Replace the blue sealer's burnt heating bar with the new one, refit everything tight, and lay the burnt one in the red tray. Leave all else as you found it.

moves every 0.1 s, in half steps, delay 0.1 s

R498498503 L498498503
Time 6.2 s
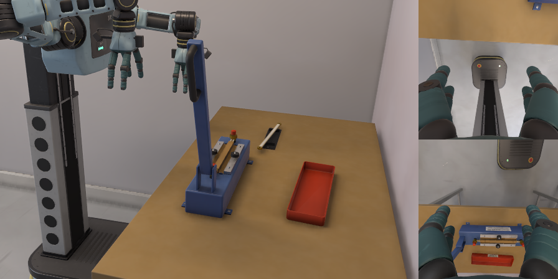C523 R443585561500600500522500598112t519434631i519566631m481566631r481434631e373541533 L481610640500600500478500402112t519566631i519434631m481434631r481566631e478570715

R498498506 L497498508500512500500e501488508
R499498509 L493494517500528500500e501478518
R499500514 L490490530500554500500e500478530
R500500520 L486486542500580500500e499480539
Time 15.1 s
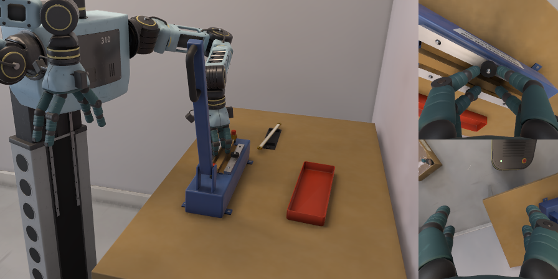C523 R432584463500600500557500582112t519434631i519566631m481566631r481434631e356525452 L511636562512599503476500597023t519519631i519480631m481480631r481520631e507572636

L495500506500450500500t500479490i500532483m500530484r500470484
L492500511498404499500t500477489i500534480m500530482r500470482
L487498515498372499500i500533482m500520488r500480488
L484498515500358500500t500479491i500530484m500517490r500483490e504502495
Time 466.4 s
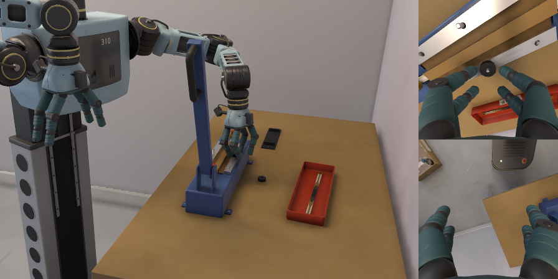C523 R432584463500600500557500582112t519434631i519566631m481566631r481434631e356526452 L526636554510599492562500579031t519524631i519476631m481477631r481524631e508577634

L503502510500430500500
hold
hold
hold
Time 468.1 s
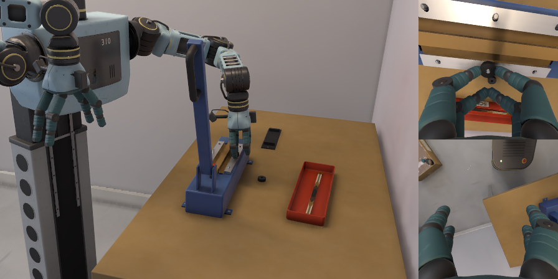C523 R432584463500600500557500582112t519434631i519566631m481566631r481434631e356526452 L527637556512599498515500599017t519516629i519483630m481495626r481505626e508579633

L497498498500526500500t500479491i500533482m500519489r500481489
L494498491500570500500
L489498487500610500500t499480492i500532483m500518490r500482490
L488498486500630500500t499481492i500530484m500516490r500483490
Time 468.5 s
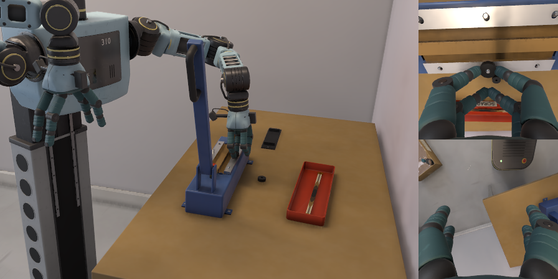C523 R432584463500600500557500582112t519434631i519566631m481566631r481434631e356526452 L527636555511599495538500592017t519516630i519483630m481495626r481505626e508578633

L484498488498638499500t500482492i500529485m500515491r500485491
L481498491498640499500t500483494i500527487m500513493r500486493e500488503
L479498495498640499500t500484494i500526488m500512494r500488494
L478498499500638500500t500485494i500525488
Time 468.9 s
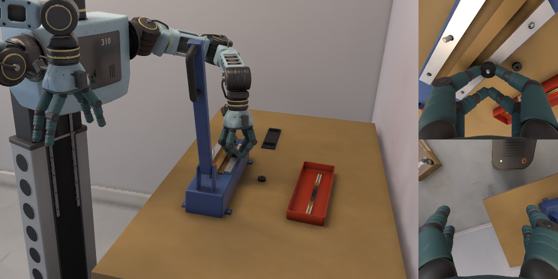C523 R432584463500600500557500582112t519434631i519566631m481566631r481434631e356526452 L524636552504599488594500534018t518517630i519483630m481495627r481506627e508577634

L479498505500638500500t500486495i500524490m500510495r500490495
L480498507500640500500t501487495i500522490m500509495r500491495
L482498511500640500500i500521491m500508496r500492496
L484498515500640500500t500488496m500507497r500493497
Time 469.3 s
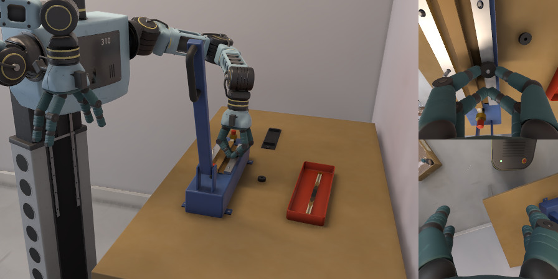C523 R432584463500600500557500582112t519434631i519566631m481566631r481434631e356526452 L520636553494599489588500452018t519517630i519483631m481494627r481506627e508576634

L487498518500638500500i500520492
L492498521498638499500t500489496i500519492m500506497r500494497
L495498521498640499500
L499498522501640498500i500518493m500505497r500495497e508492489
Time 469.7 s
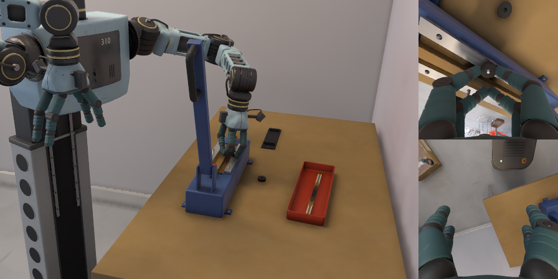C523 R432584463500600500557500582112t519434631i519566631m481566631r481434631e356526452 L518636556487599497523500403018t518517630i519483631m481494627r481506627e509577632

L503498522501640498500t500489496
L507498520501638498500
L511498518500638500500
L514498515500638500500
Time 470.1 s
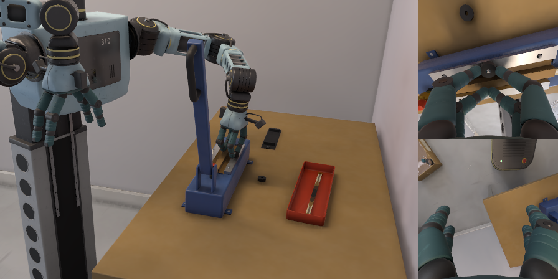C523 R432584463500600500557500583112t519434631i519566631m481566631r481434631e356526452 L519636559490599507442500418018t518517631i519483631m481494627r481506627e510576631

L516498512500640500500t500488496i499519492m500507497r500493497
L519498509500640500500
L519498504500640500500
L518498499500638500500
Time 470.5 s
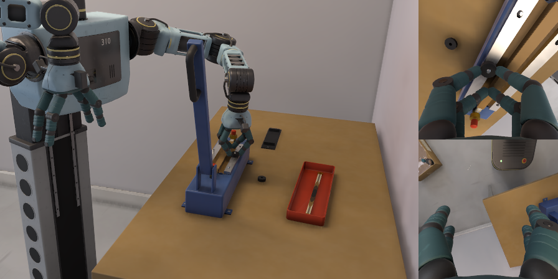C523 R432584463500600500557500583112t519434631i519566631m481566631r481434631e356526452 L522636561498599512401499489018t518518631i519483631m481494627r481506627e510575630

L518498496498638499500
L516498492498638499500e500486503
L514498488498640499500i499518493m500506497r500494497
L511498485501640498500
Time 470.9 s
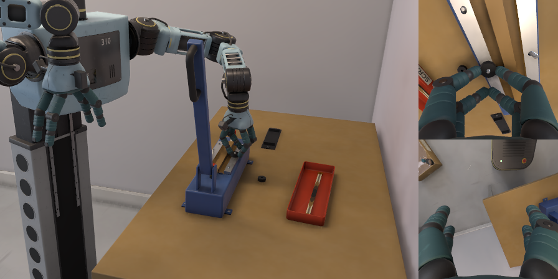C523 R432584463500600500557500582112t519434631i519566631m481566631r481434631e356526452 L526637560508599509426500567018t518517631i519483631m481494627r481506627e510574630

L507498488501614498500
L503498492500568500500
L500498497500528500500t500490496i499517493m500505498r500495498
Li499517493m500504498r500496498
